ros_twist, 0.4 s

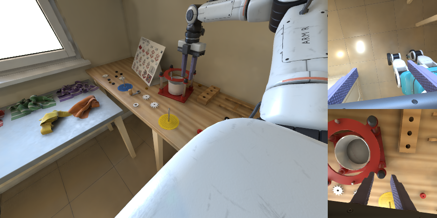R 438 -562 184, -1 0 -100, -100 8 1, 42. L 257 270 308, 0 0 -100, 0 -100 0, 128. Base. Head -46 43. Camera 128 -59 466, 51 -52 -68, -72 -70 0

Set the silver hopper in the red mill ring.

right_twist: {linear: {x: -0.255, y: -0.001, z: 0.005}, angular: {x: 0.06, y: 0.24, z: -0.79}}
right_gripper: {position: 0.034}
left_twist: {linear: {x: 0.000, y: 0.000, z: 0.000}, angular: {x: 0.00, y: 0.00, z: 0.00}}
left_gripper: {position: 0.128}
cmd_vel: {linear: {x: 0.000, y: 0.000}, angular: {z: 0.000}}
head: {pan: 0.00, tilt: 0.00}
